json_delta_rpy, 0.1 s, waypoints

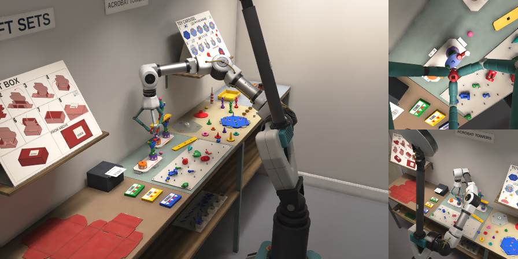R 692 1 129, -2 -1 -100, -98 -20 2, 15, tips 0 -13 167, 12 7 167, -13 7 167. Camera -228 1682 1002, 35 -84 -40, -92 -39 0

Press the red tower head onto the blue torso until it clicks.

{"arm": {"position": {"x": -0.1, "y": -0.2, "z": 0.8}, "rotation": {"roll": -0.4, "pitch": -0.2, "yaw": -13.5}, "grip": 0.01, "thumb": {"thumb_x": 0.0, "thumb_y": 3.3, "thumb_z": -2.5}, "index": {"index_x": -4.9, "index_y": -2.6, "index_z": -2.7}, "middle": {"middle_x": 5.4, "middle_y": -3.3, "middle_z": -3.0}}}
